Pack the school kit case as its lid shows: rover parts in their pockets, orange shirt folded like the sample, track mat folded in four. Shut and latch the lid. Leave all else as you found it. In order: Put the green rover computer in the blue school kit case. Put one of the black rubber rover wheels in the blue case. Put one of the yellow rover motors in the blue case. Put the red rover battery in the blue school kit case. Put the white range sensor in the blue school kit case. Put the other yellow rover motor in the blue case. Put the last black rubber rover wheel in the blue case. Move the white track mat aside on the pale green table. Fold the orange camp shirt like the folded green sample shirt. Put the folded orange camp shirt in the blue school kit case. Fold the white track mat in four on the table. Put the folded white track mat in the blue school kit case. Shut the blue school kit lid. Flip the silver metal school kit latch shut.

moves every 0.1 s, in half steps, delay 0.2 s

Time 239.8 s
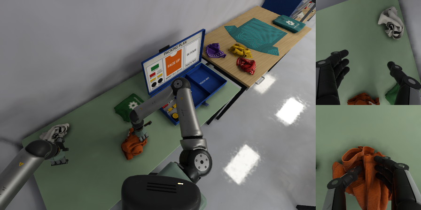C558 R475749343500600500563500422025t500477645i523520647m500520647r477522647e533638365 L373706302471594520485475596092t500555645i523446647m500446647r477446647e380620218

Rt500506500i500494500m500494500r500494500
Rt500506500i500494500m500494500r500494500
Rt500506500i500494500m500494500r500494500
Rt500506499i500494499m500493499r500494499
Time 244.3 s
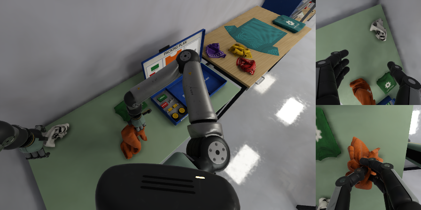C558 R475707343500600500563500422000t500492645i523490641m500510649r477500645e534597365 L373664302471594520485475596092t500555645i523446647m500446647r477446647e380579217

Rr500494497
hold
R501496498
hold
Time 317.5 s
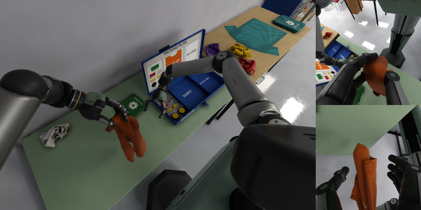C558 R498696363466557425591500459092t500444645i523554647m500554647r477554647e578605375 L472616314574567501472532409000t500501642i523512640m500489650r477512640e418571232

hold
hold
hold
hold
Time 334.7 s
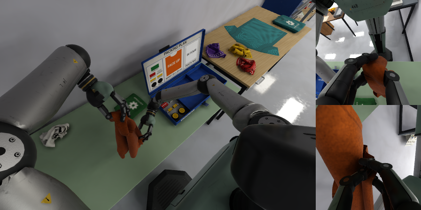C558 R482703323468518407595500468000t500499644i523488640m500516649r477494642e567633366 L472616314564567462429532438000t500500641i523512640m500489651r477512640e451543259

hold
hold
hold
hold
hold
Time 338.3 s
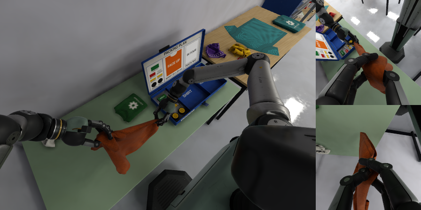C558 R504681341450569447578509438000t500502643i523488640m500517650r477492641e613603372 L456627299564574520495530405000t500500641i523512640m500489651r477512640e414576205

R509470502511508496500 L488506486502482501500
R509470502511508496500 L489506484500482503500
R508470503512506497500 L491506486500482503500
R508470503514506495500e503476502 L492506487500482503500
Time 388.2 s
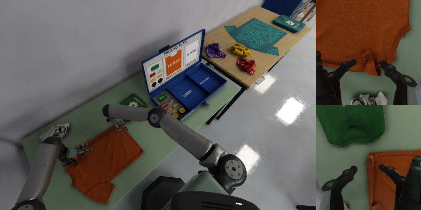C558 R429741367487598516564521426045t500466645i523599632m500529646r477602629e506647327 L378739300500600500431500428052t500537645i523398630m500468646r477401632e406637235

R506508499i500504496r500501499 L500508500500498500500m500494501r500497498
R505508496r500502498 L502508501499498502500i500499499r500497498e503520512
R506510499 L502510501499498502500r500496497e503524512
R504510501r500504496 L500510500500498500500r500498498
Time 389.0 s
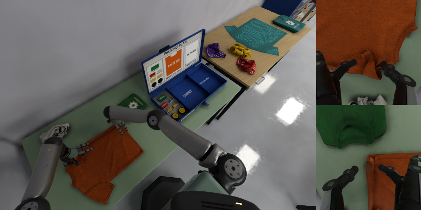C558 R429745368487598516564521426047t500467645i523598633m500531647r477600631e505650326 L377744300500600500433500426055t500537645i523399630m500464646r477398629e406642237

R507510500 L502508501502498501500
R506508499499502502500i500504496 L502508501
R505506496 L500508500500498500500
R506508499500500500500 L500508500
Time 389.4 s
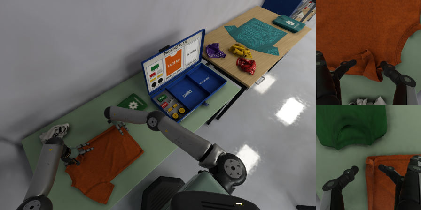C558 R429747368487598516564521426047t500467645i523598633m500531647r477602629e505652325 L377746301500600500434500425055t500537645i523399630m500464646r477398629e406643237

R506510499 L502508501500498500500
R506508499i500504496 L502510501
R506508499 L502510501499498502500
R506508499 L502508501
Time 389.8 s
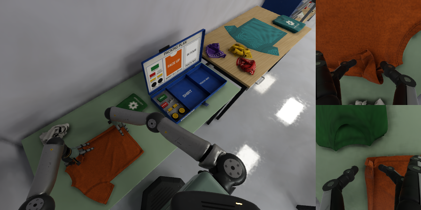C558 R429750368487598516564520426047t500467645i523597634m500531647r477602629e504655324 L376749301500600500435500424055t500537645i523399630m500464646r477398629e407645239

R507508498 L502506501502498501500
R507508498i500504497 L501508498
R507506498 L501506498500498500500
hold
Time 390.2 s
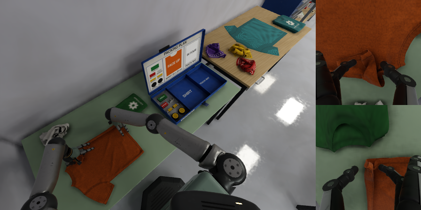C558 R429752368487598516564521426047t500467645i523597634m500531647r477602629e503657323 L376751302500600500436500423055t500537645i523399630m500464646r477398629e407647240

Ri500504496
hold
Ri500504497
Ri500502498
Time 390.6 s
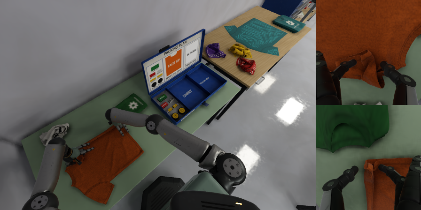C558 R429753368487598516564521426047t500467645i523599632m500531647r477602629e503657323 L376752302500600500437500423055t500537645i523399630m500464646r477398629e408648240

Ri500503497 L504498498
L506502499
L507506500
L507508500
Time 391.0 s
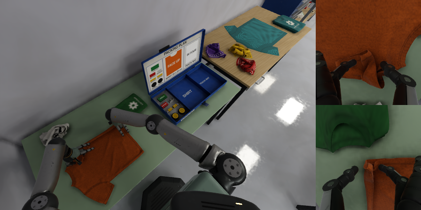C558 R429753368487598516564521426047t500467645i523602629m500531647r477602629e503657323 L376752302500600500437500423055t500537645i523399630m500464646r477398629e408648240

L506508499
L506508499
L507508500
L507508500
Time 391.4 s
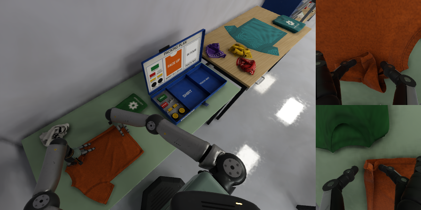C558 R429753368487598516564521426047t500467645i523603629m500531647r477602629e503657323 L377755302500600500437500423055t500537645i523399630m500464646r477398629e408649241

L508508499
hold
L504500498
hold
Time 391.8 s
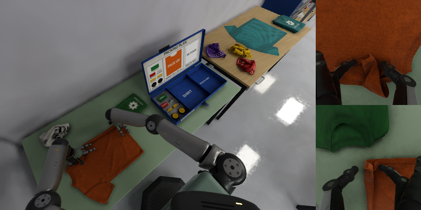C558 R429753368487598516564521426047t500467645i523603629m500531647r477602629e503657323 L377757302500600500437500423055t500537645i523399630m500464646r477398629e408650241

hold
Rt500502500m500498500 Lt500498500m500502500
Rt500505500m500495500 Lt500495500m500505500
Rm500495500
Rt500505500m500495500 Lt500495500m500505500
Rt500505500m500495500 Lt500495500m500505500
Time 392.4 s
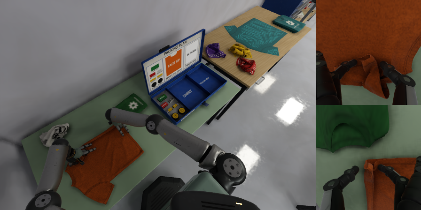C558 R429753368487598516564521426040t500470645i523603629m500528647r477602629e503657323 L377757302500600500437500423049t500534645i523399630m500468647r477398629e408651241

Rt500505500m500495500 Lt500495500m500505500
Rt500505500m500495500 Lt500495500m500505500
Rt500505500m500495500 Lt500495500m500505500
Rt500505500m500495500 Lt500495500m500505500
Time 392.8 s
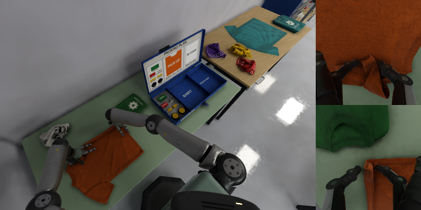C558 R429753368487598516564521426029t500475645i523603629m500522647r477602629e503657323 L377757302500600500437500423039t500529645i523399630m500473647r477398629e408650241

Rt500505500m500495500 Lt500495500m500505500
Rt500505500m500495500 Lt500495500m500505500
Rt500505500m500495500 Lt500495500m500505500
Rt500505500m500495500 Lt500495500m500505500
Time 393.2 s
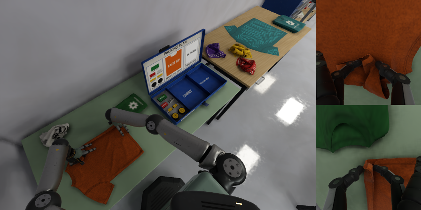C558 R429753368487598516564521426018t500481645i523603629m500516647r477602629e503657323 L377757302500600500437500423027t500524645i523399630m500479647r477398629e408650241

Rt500505500m500495500 Lt500495500m500505500
Rt500505500m500495500 Lt500495500m500505500
Rt500505500m500495500 Lt500495500m500505500
Rt500505500m500494500 Lt500495500m500505500
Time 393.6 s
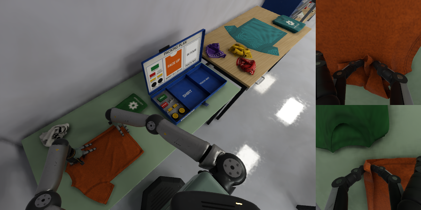C558 R429753368487598516564521426008t500486645i523603629m500511647r477602629e503657323 L377757302500600500437500423018t500519645i523399630m500484647r477398629e408650241

Rt500505500m500494500 Lt500495500m500505500
Rt500505500m500494500 Lt500495500m500505500
Rt500506500m500493499 Lt500495500m500505500
Rt500503499m500496498 Lt500495500m500506500
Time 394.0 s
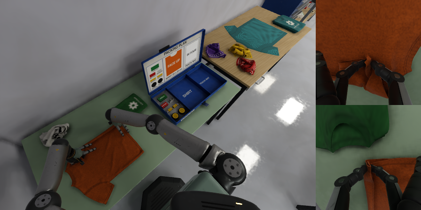C558 R429753368487598516564521426000t500489646i523603629m500507648r477602629e503657323 L377757302500600500437500423005t500513645i523399630m500490647r477398629e408650241

Rt500509496i500498502m500485493r500498502 Lt500495500m500506500
Rt500515493i500494505m500476488r500494505 Lt500494500m500507499
Rt500520490i500494505m500470483r500494505 Lt500493499m500504498
Ri500494505r500494505 Lt500493497i500499499m500511495
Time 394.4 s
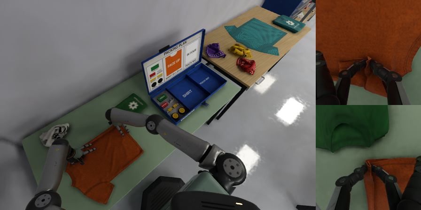C558 R429753368487598516564521426000t500490646i523601631m500507648r477600631e503657323 L377757302500600500437500423001t500510646i523399630m500491649r477398629e408650241

Ri500494505r500494505 Lt500487494i500502501m500521490r500505504
Rt500519490i500493505r500493505 Lt500483491i500505504m500529485r500506505
Ri500493505r500493505 Lt500482490i500507505m500530483r500506505
Ri500493504r500494504 Li500505504m500529484r500506505
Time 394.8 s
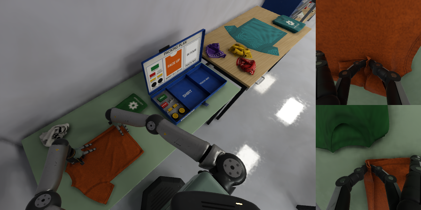C558 R429753368487598516564521426000t500490646i523593637m500507648r477593637e503657323 L377757302500600500437500423000t500509646i523403634m500492648r477401632e408650241

Ri500493504r500494504 Li500503502r500506505
Ri500494503r500496502 Li500501501m500529484r500507505
Ri500494503 Lr500506504
Ri500495503r500498501 Li500502501
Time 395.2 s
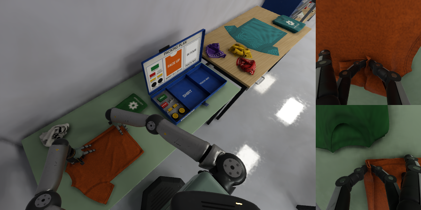C558 R429753368487598516564521426000t500490646i523585642m500506648r477586642e503657323 L377757302500600500437500423000t500509646i523410639m500492648r477408638e408650241

Ri500495502r500497502 Li500501501r500504502
Rr500496502 Li500502501r500504502
Rr500498501 Li500502501r500504502
Lr500505502
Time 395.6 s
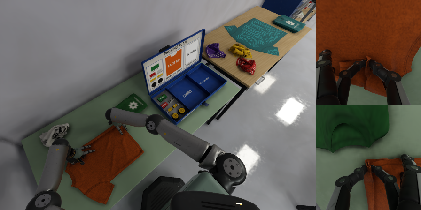C558 R429753368487598516564521426000t500490646i523578645m500506648r477582644e503657323 L377757302500600500437500423000t500509646i523412641m500492648r477415642e408650241

Rr500499500 Li500503501r500505502
Li500503502r500505502
Rr500498501 Li500504502
Rr500497501 Li500504502r500502501
Li500502501
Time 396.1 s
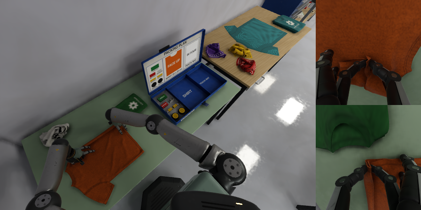C558 R429753368487598516564520426000t500490646i523578645m500506648r477581644e503657323 L377757302500600500437500423000t500509646i523416643m500492648r477421644e408650241

Rr500497501 Li500502501
hold
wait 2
R508490496498500499500 L505488494498500503500
R511482496 L507480488495500506500
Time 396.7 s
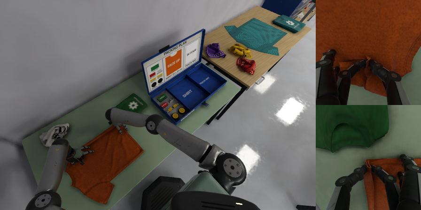C558 R429753368487598516564520426000t500490646i523578645m500506648r477579644e503657323 L377757302500600500437500423000t500509646i523420644m500492648r477422645e408650241

R511478496497500498500 L507476488494500508500
R512478494 L507474488494500508500
R509478492497500498500 L508476489494500505500
R512478494495500496500 L508478486494498505500
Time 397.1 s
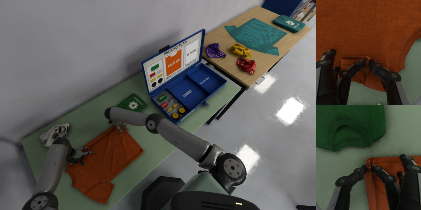C558 R430749367488598514564518426000t500490646i523578645m500506648r477578645e503654324 L378752300494600496437494423000t500509646i523420645m500492648r477422645e407647240

R516486485494500495500 L510484480495496506500
R523490483494500495500 L513490472495494506500
R526492482492500494500 L516492469496492505500
R524492481492500494500 L516490472496492505500
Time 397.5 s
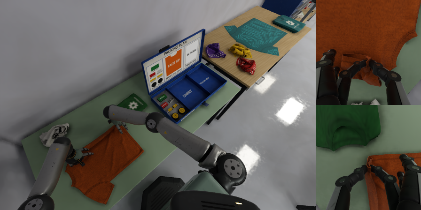C558 R433746365492599509565513425000t500490646i523578645m500506648r477578645e504652324 L380749296490599492439488421000t500510646i523420645m500492648r477422645e406644237

R526494479493500492500 L516492469496492505500
R524496481490500493500 L516494472496494505500
R524502481490500493500 L515500474498494503500
R524510481492500494500 L515506474499494502500
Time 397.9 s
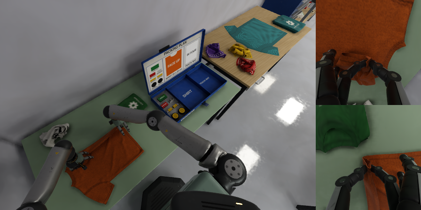C558 R437745361497600503565504424000t500490646i523578645m500506648r477578645e504650325 L382748289487599489444484418000t500510646i523420645m500492648r477422645e404642232

R523514483495500494500 L515510474
R523512483493500492500 L517508475502496501500
R523512480492500494500 L517508475502494501500
R520510480494500495500 L514508478
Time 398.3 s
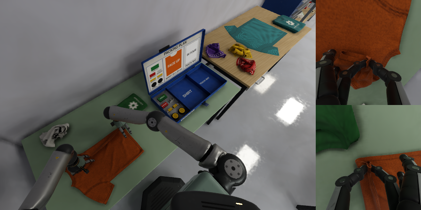C558 R441748358502600498566497425000t500490646i523578645m500506648r477578645e504652324 L385750284487598489448483416000t500510646i523420645m500492648r477422645e402642227

R516506489 L510504487500498500500e500500500
hold
hold
hold
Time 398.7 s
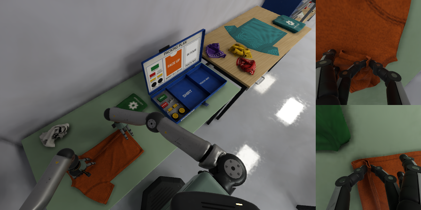C558 R443750355504600495565493425000t500490646i523578645m500506648r477578645e504653324 L387751281487599489449484415000t500510646i523420645m500492648r477422645e401642225

hold
hold
hold
L501498498
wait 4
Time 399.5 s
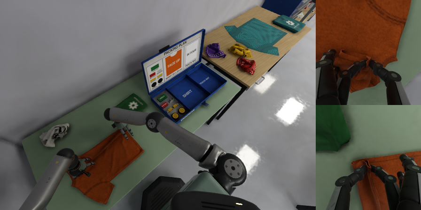C558 R443750355504600495565493425000t500490646i523578645m500506648r477578645e504653324 L387752281487599489449484415000t500510646i523420645m500492648r477422645e401642225

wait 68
R505498504 L495494506
R502498507 L490494513
R500500507 L490494517
R498500509 L490494517
R498498509 L488494516
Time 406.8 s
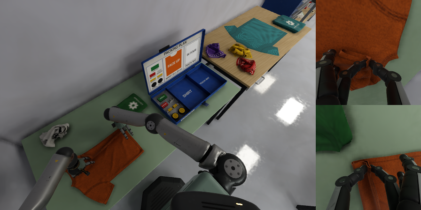C558 R442750357504600495565493425000t500490646i523578645m500506648r477578645e502655322 L384751283487599489449484415000t500510646i523420645m500492648r477422645e402642227

R500498507 L489496514
R504502501 L495502506
R510508497e503504502 L500508500
R512510494e504500508 L502510497
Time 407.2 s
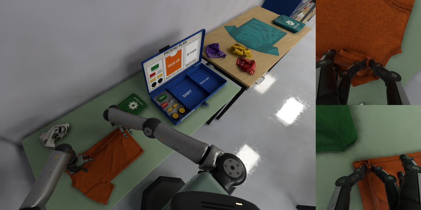C558 R440750359504600495565493425000t500490646i523578645m500506648r477578645e500658318 L382751286487599489449484415000t500510646i523420645m500492648r477422645e403643230

R512510494e504500508 L502510497
R511510496e504502505 L502512497
R509510494e500508500 L502510497
Re500508497
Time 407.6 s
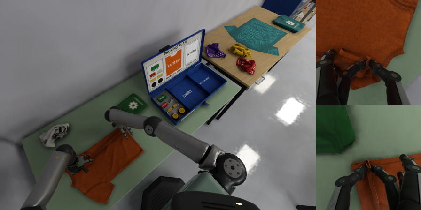C558 R441753358504600495566493425000t500490646i523578645m500506648r477578645e502656321 L382754286487599489449484415000t500510646i523420645m500492648r477422645e403645230

R508500496 L503500500
hold
hold
hold
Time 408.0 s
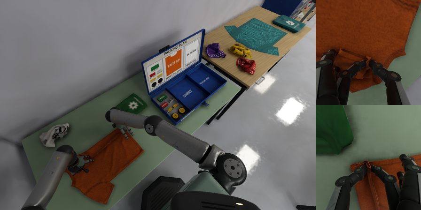C558 R442754357504600495566493425000t500490646i523578645m500506648r477578645e502656321 L382755286487599489449484415000t500510646i523420645m500492648r477422645e403645231

hold
Rt500516492i500502499m500475486r500502499 Lt500485492i500498499m500525487r500498499
R507498498502502501500t500505496i500511495m500490493r500511494 Lt500498496i500490494m500508494r500489494
R507498498503502502500t500492499i500516491m500508498r500521487 Lt500514499i500486492m500487498r500482490
R507498498503500502500t500487499i500517489m500514498r500517489 Lt500519499i500483488m500480499r500483489
Rt500486500i500513491m500516499r500511492 Lt500520500i500486489m500479500r500487490
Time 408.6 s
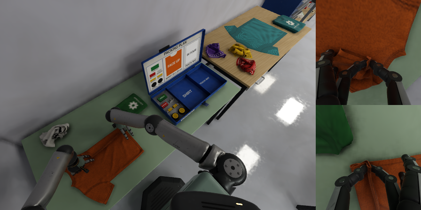C558 R442754357504600496565495424001t500489645i523588640m500508647r477589639e503655323 L382755286487599489449484415004t500512644i523411640m500491646r477412640e403645231

R507498498502500504500t500491500i500510492m500510500r500507495 Lt500511500m500488501r500491493
Rt500496500 Li500493493m500496500
R504496498503500502500m500500501r500503498 Lt500501500i500496496
Li500496496
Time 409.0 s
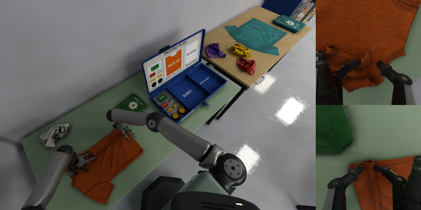C558 R442754358502600497565497424027t500477645i523601630m500522646r477602630e505653326 L382755286487599489449484415040t500529645i523401632m500472646r477398630e403645231

R504498498502500501500e500512497
R507498498502500504500e504514505 Li500496496
Re504508508
R512498494
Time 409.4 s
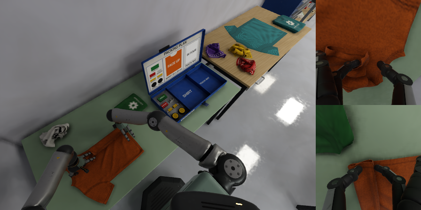C558 R442754357500600499565499424027t500477645i523603629m500521647r477602630e506654327 L382755286487599489449484415040t500530645i523401633m500472646r477398629e403645231

R516500485
R516496485 Li500496496
R516498485 L502496497t500502500m500498500
R515496486 L502486497t500506500m500494500
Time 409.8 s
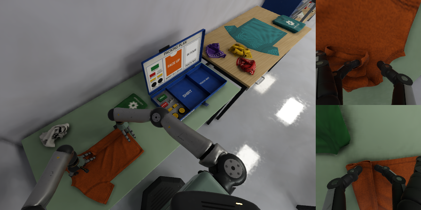C558 R444754355500600500565500424027t500477645i523603629m500521647r477602630e510652331 L382755286487599489449484415040t500530645i523402633m500472646r477398629e403645231

R516496485 L501474498t500506500m500494500
R516498485 L501468498i500496496
R517496488t500498500m500502500 L500468497t500502500m500499500
R513482490500500500500t500495500m500506500 L492468501501500498500t500504500m500496500
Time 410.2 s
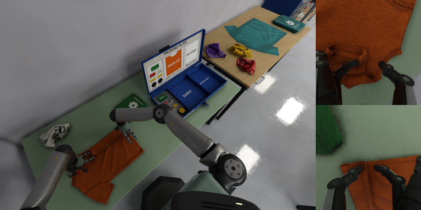C558 R446754352500600500565500424027t500477645i523603629m500521647r477602630e513650334 L381750286487599489449484415050t500535645i523402633m500467646r477398629e402643229

R508470493t500492500m500509500 L482468504502502497500t500507500i500494494m500493500
R506464495t500490500m500510500 L477466507502504497500t500507500m500493500
R508464493t500491500m500508500 L477466507502504497500
R508464493 L478468509504504495500i500496496
